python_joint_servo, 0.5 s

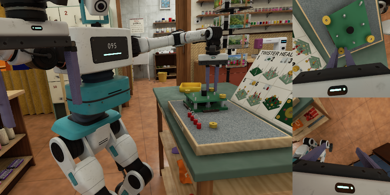R joints -3 109 24 117 -64 99 -147, 330 -386 219, 0 0 -100, 0 -100 0, 128. L joints 103 66 -99 102 -84 92 -31, 446 356 100, 0 0 -100, -92 -40 0, 25. Torso joints 272. Base. Camera 707 -564 333, -56 78 -28, 82 57 -6
right.servo_j([-0.049, 1.896, 0.411, 2.037, -1.115, 1.726, -2.562])
right.gripper.move(0.128)
left.servo_j([1.800, 1.151, -1.724, 1.783, -1.468, 1.607, -0.532])
left.gripper.move(0.025)
torso.move(0.272)
base.move(0.000, 0.000, 0.000)

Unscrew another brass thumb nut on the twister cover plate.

left.servo_j([1.809, 1.150, -1.736, 1.783, -1.465, 1.602, 0.662])
left.gripper.move(0.000)
